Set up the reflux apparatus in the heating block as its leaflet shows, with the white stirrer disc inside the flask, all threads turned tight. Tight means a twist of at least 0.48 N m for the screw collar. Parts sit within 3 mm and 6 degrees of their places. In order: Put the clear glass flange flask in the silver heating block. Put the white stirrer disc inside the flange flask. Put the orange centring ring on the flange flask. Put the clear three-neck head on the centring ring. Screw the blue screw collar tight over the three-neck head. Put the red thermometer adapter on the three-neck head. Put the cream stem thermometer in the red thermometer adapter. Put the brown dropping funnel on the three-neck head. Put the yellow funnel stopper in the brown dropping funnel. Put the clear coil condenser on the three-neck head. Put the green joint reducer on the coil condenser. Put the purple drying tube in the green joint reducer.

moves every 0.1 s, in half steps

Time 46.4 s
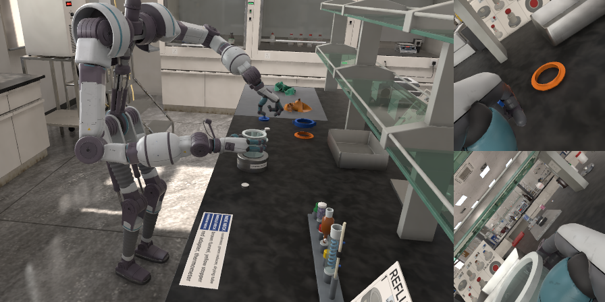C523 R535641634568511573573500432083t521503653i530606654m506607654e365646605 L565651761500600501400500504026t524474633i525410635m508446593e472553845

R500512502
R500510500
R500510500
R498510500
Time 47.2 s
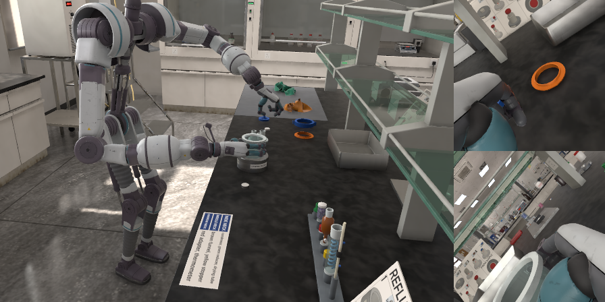C523 R535646634568511573573501432082t521503653i530606654m506607655e365645604 L565651761500600501400500504026t524474633i525410635m508446593e472553845

R498510500
R498512500
R498512500
R500510500
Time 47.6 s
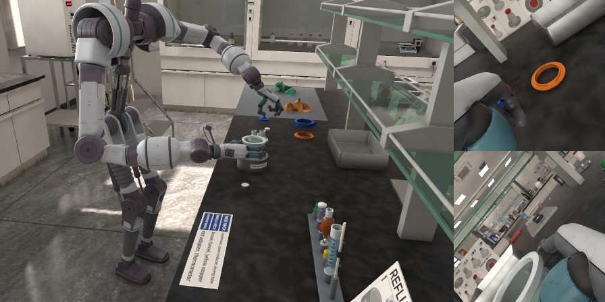C523 R535649634568511573573501432082t521503653i530606654m506607655e365645603 L565651761500600501400500504026t524474633i525410635m508446593e472553845

R500510500
R500510500
R498512500
R498510500
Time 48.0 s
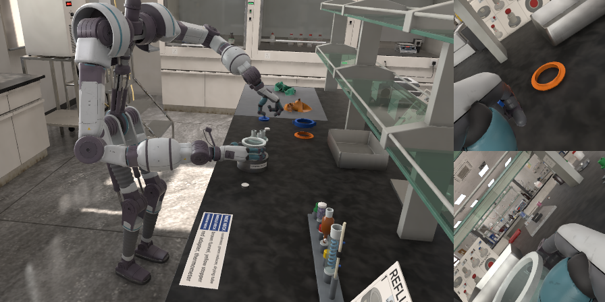C523 R535651634568511573573501432083t521503653i530606654m506607655e365645602 L565651761500600501400500504026t524474633i525410635m508446593e472553845

R498512500
R500510500
R500510500
R500510500
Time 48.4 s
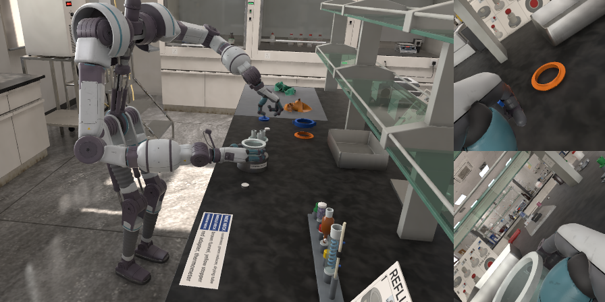C523 R534653634568511572573500432083t521503653i530606654m507607655e365644601 L565651761500600501400500504026t524474633i525410635m508446593e472553845

R500498500
hold
hold
hold
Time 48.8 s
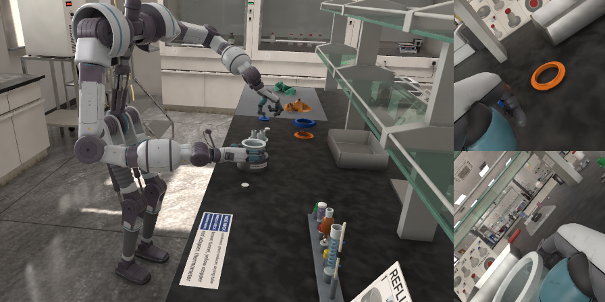C523 R535652634568512572573500432083t521503653i530606654m506607655e365644601 L565651761500600501400500504026t524474633i525410635m508446593e472553845

hold
hold
Rt502515500i499490500m500494499 L500510502
Rt501504500i500497500m500498500 L498524502
Rt500499500i500501500m500501500 L497546505
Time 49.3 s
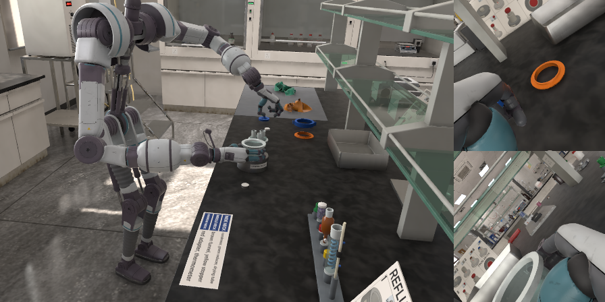C523 R534652634568511573573500432083t521502653i530606654m506607655e365644601 L565653761500600501400500504026t524474633i525410635m508446593e472553845

L497562507
R500498500i500501500m500501500 L499572506
Rt501500500i500501500m500501500 L499566504498502498500
R500498500t501497500i500504500m500504500 L498552502
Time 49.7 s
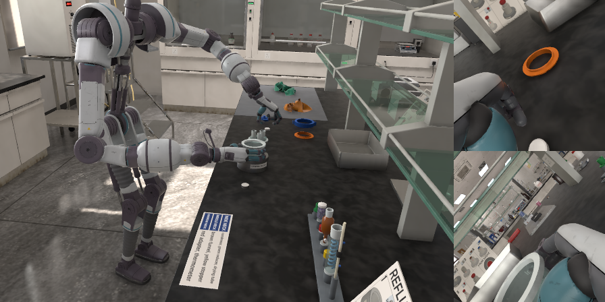C523 R534652634568512573573501432087t521501653i530608654m507608655e365645602 L565666762499600500400499504026t524474633i525410635m508446593e473559843

Rt501493500i500510500m499511500 L500534502
Rt501490500i500513500m499516500 L500518498
Rt500490499i500511500m499513499
Rt500493499i500511500m500511500
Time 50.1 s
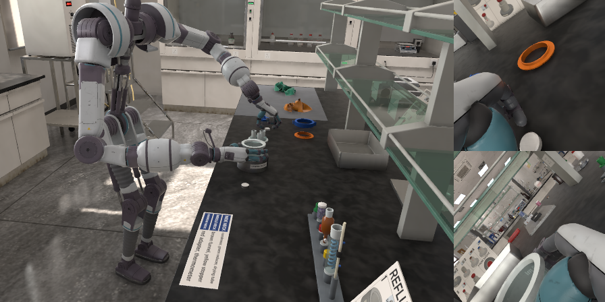C523 R534652634568512573573501432112t522490653i530621655m506623655e365645602 L565671762500600500400500505026t524474633i525410635m508446593e473562842

Ri500508499m500510500
R493498493m500506500
R486494484m500501500
R471490470
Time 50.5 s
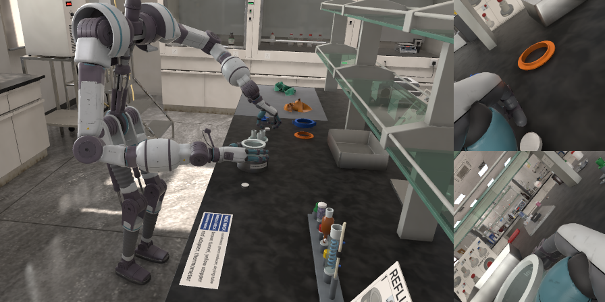C523 R533652633568512573573501432119t522486652i530630654m506632655e364644600 L565671762500600500400500505026t524474633i525410635m508446593e473562842

R462488457
R454486450m500499500
R455486452
R464490463
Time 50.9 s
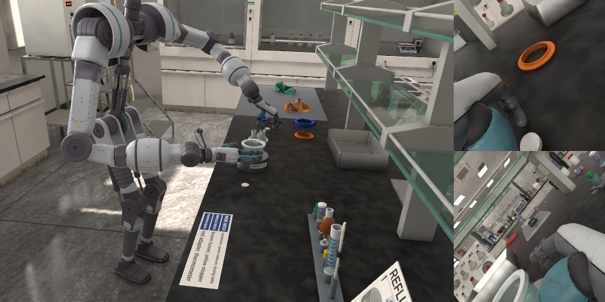C523 R525649624568512572573501431119t522486652i530629654m506631655e355639592 L565671762500600500400500505026t524474633i525410635m508446593e473562842

R478492475
R490496489
hold
hold
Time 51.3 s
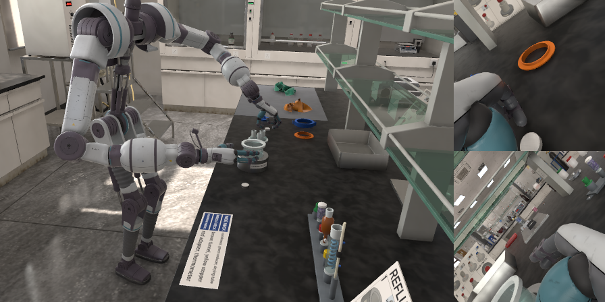C523 R522648621568512573573501432119t522486652i530629654m506630655e352637588 L565671762500600500400500505026t524474633i525410635m508446593e473562842

hold
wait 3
L500504500
L500508500
L500510500
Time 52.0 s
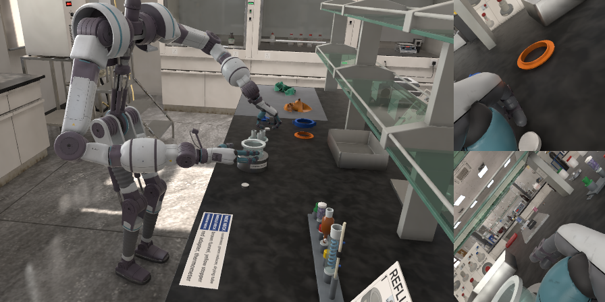C523 R522648621568511573573501432119t522486652i530629654m506630655e353636587 L565672762500600500400500505026t524474633i525410635m508446593e473562842

L500510500
L500510500
L500512500
L500512500
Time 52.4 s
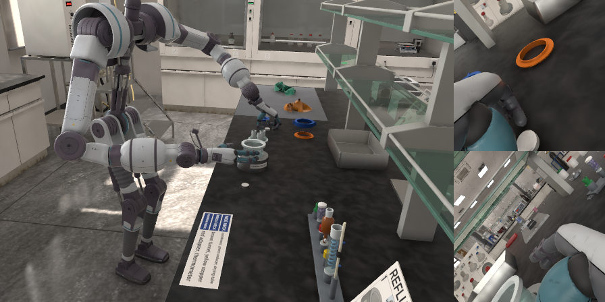C523 R522648620568511573573501432119t522486652i530629654m506630655e353636587 L565674762500600500400500505026t524474633i525410634m508446593e474563842

L500500500
L498498500
Li499499501
Li500500501
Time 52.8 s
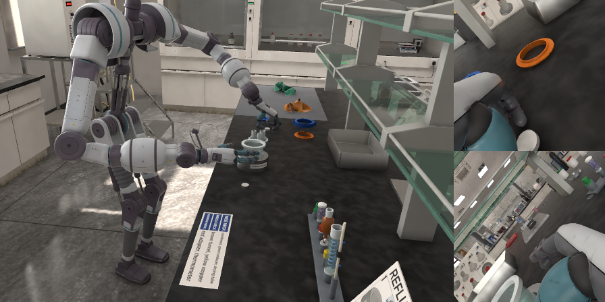C523 R522648620568511573573501432119t522486652i530629654m506630655e353636587 L565673762500600500400500505026t524474633i525410635m508446593e474563842

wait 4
Lt500499500i500501500
Lt500496500i500504500
Lt500495500i500505500
Li501505500
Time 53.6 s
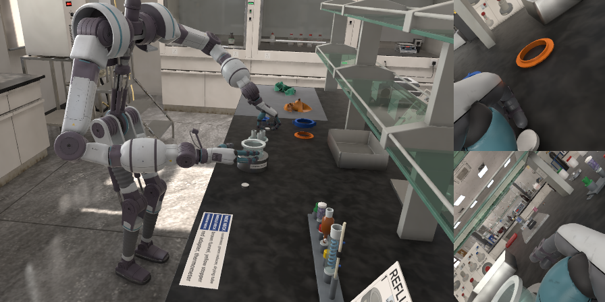C523 R522648620568511573573501432119t522486652i530629654m506630655e353636587 L565673762500600500400500505021t524471633i525413635m508446593e474563842

Lt500497500i501505500
Li501505500
Lt500498500i500505500
Lt500497500i500505500
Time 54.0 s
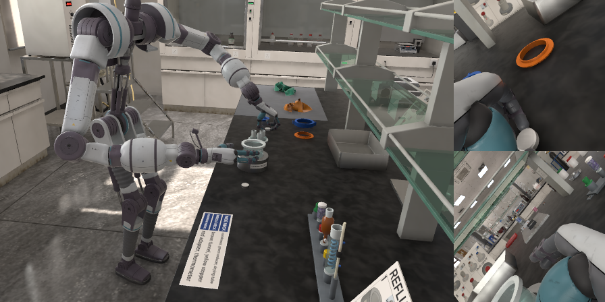C523 R522648620568511573573501432119t522486652i530629654m506630655e353636587 L565673762500600500400500505016t524468633i526419635m508446593e474563842

Lt500501500i500501500m500500499
L500502500t500499499i500502499m500500497
L500504500t500498498m500501496
Lt500496499i500504499m500500496
Lm500500496
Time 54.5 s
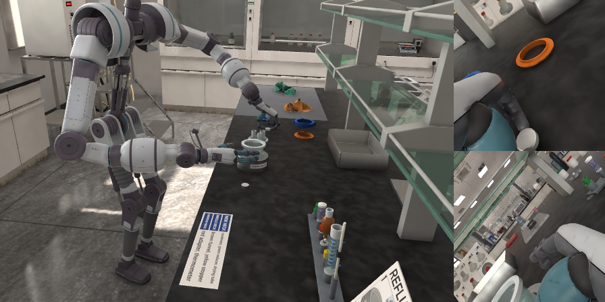C523 R522648620568511573573501432119t522486652i530629654m506630655e353636587 L565673762500600500400500505014t524467633i526420635m509446589e474563842

Lm500500496
L498504500m500500496
Lm500500496
hold
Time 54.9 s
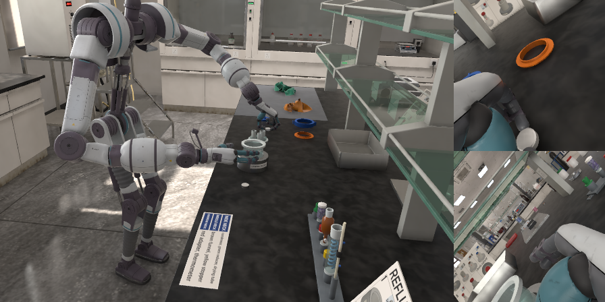C523 R522648620568511573573501432119t522486652i530629654m506630655e353636587 L565673762500600500400500505013t524467633i526420635m509446584e473563842

Li501504499m500499497
hold
hold
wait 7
R497498492t500508501i500494501m500497500 L500500500
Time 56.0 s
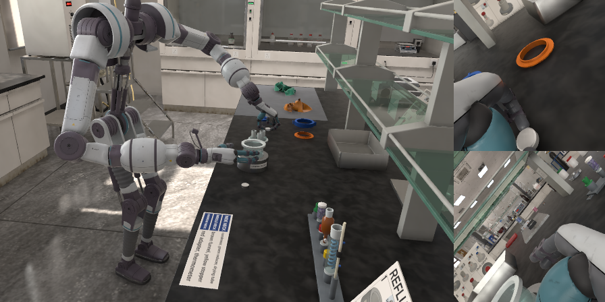C523 R522648620568511573573501432119t522486652i530629654m506630655e353636587 L565673762500600500400500505014t524466633i526420635m509445581e473563842

R493494479t500511501i500490501m500493500 L500494500502498502500
R484490460t500512501i500488501m500490500 L500486500
R475484441t500511500i500490500m500490500 L500480498
R466480418t500511500i500490500m500490500 L500476500
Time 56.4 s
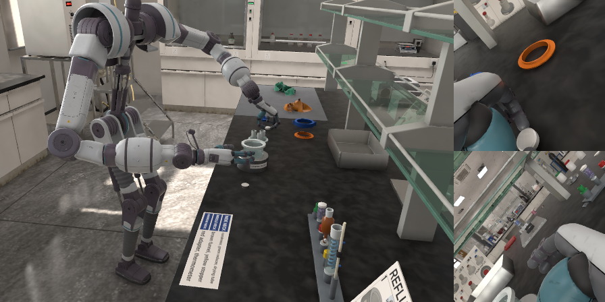C523 R518646611568512572573501431094t522502653i530614655m506619655e350631580 L564671762500600501400500504014t524467634i526419636m509445581e473562842

R460474403t500511500i500490500m500490500 L500472500
R457474395t500511500i500489500m500489500 L502456498
R457474397t500511500i500489500m500489500 L499444492
R463478408t500511500i500489500m500489500 L494442471500504500500
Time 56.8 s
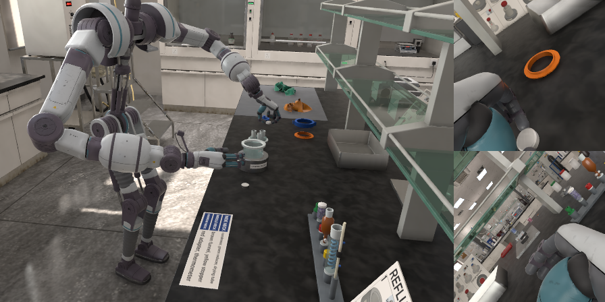C523 R509640591568511572573501431066t522516653i530600655m506605655e345611559 L564661761500600501400500504014t524467634i526419636m509445581e473558844

R469482426i500495500m500489500 L486450441500506500500
R479488451t500502500i500495500m500495500 L481458410500508500500
R487492467t500501500m500495500 L478460388500510500500
Ri500497500m500499500 L472462377500514502500e539540460
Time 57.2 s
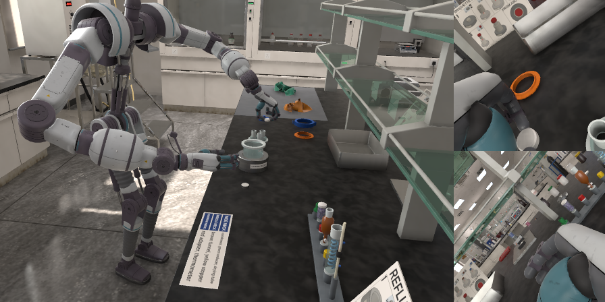C523 R505638582568511573573501432055t522520653i530595655m506597655e343597549 L561654746500600500400500509014t524467634i526419636m509445581e476561841

R497500496t500508499i500493499m500496499 L472462375500514502500e544540455
Rt500501500i500500499m500498500 L472460375500516500500e545540449
Ri500502500 L470464375500516500500e546546443
L472460375500516500500e547544437
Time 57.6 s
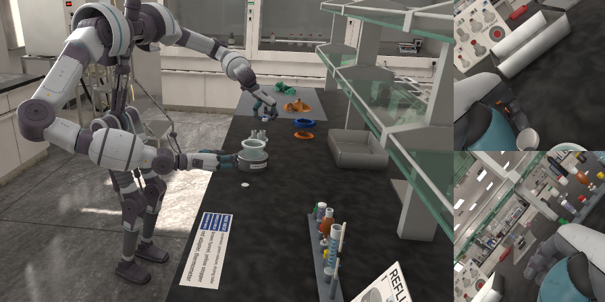C523 R505638581568511573573501432050t522523653i530593654m506594654e343596548 L555646721500600500402500520014t524467634i526419636m509445581e485570831

L472464377500514502500e551546430
L474462374500514500500e553544422
L472464375500512500500e555544415
L472466373500514500500e553540407
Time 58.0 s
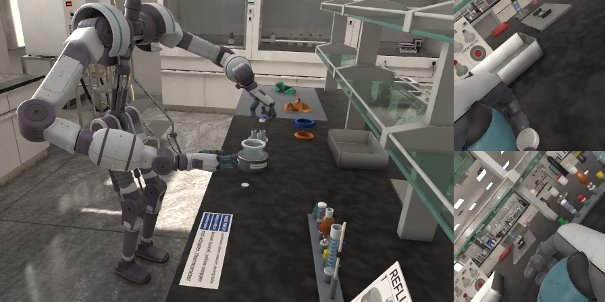C523 R505638582568511573573501432051t522522653i530594655m506594655e343597548 L549639696500600501404500529014t524467634i526419636m509445581e495579815

L472468373500514500500e551536402
L472472373500516500500e548532398
L472478373500516500500e543530395
L472486373500518500500e539528393
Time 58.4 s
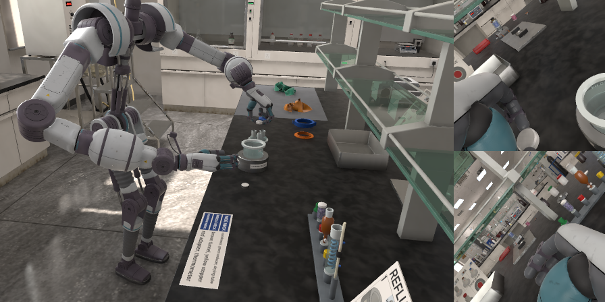C523 R505638582568511573573501432051t522522653i530594655m506594655e343597548 L543633670499600501408499539014t524467634i526419636m509445581e505585795

L472492373498520498500e533524394
L471514381498520500500e524528400
L474528391498516500500e515528407
L479538410500512500500
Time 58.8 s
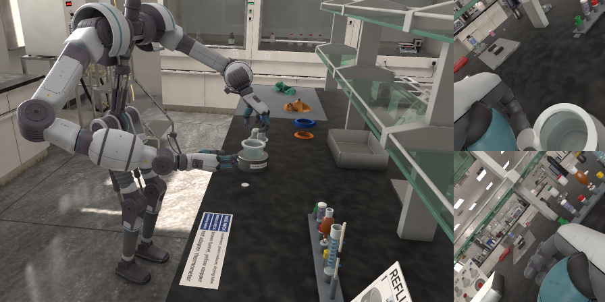C523 R505638581568511573573501432051t522522653i530594655m506594655e343597548 L537636643499600501414499551014t524467634i526419636m509445581e510591774

L484538432500508498500
L490534461498504498500
R500500500 L496528484
L500516498
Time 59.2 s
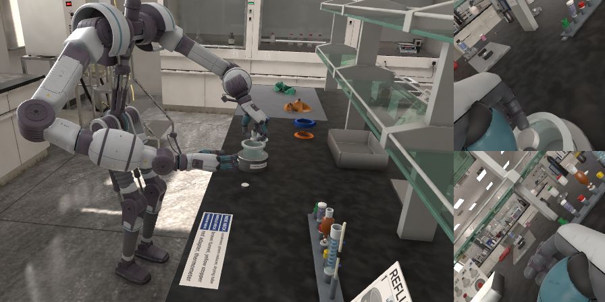C523 R505638581568511573573501432051t522522653i530594655m506594655e343596548 L536642636500600501415500553014t524467634i526419636m509445581e510595765

hold
hold
hold
L498504500
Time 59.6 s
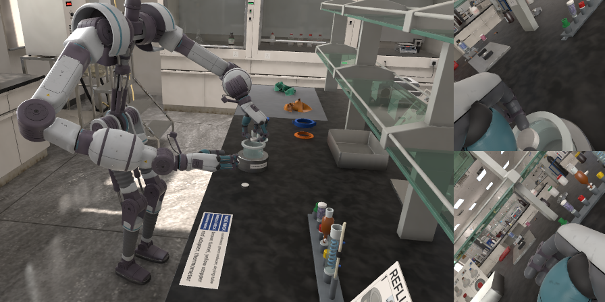C523 R505638581568511573573501432051t522522653i530594655m506594655e343596548 L536642636500600500415500553014t524467634i526419636m509445581e509595765

L498508500
L498512500
L500512498
L500512498
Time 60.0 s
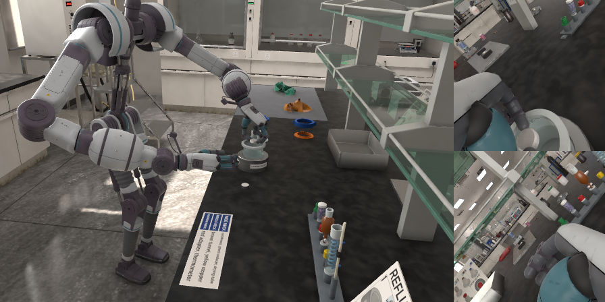C523 R505638581568511573573501432051t522522653i530594655m506594655e343596548 L535645636500600500415500553014t524467634i526419636m509445581e509596765

L500512498
L498512500
L498510500
L500506500
